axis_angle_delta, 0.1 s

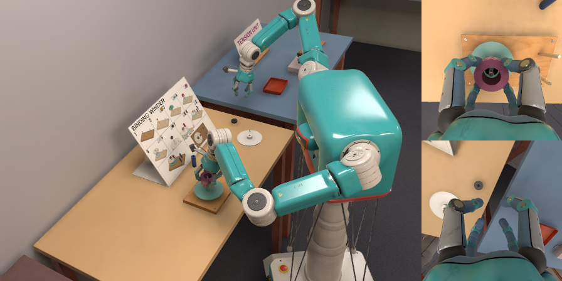R 307 -474 149, 17 -11 -98, -80 -60 -7, 44, tips 0 -28 123, 29 0 123, 0 29 123, -29 0 124. L 493 5 95, 25 -16 -96, 19 -96 21, 47, tips 0 29 123, 30 0 123, 0 -32 123, -32 0 123. Base. Camera 481 1189 1216, -1 -78 -62, -100 7 -7

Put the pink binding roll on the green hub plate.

right position: 0.0 0.0 0.0; gripper: 4.4; thumb: 0.0 0.1 0.0; index: 0.0 0.0 0.0; middle: 0.0 0.0 0.0; ring: 0.0 0.0 0.0
left position: 0.1 0.0 -0.5; rotation: 0.80 -0.60 0.00 0.6; gripper: 3.3; thumb: 0.0 -1.2 -0.4; index: -1.5 -0.1 -0.4; middle: -0.2 1.8 -0.6; ring: 1.8 -0.1 -0.6
base: 0.0 0.0 0.0
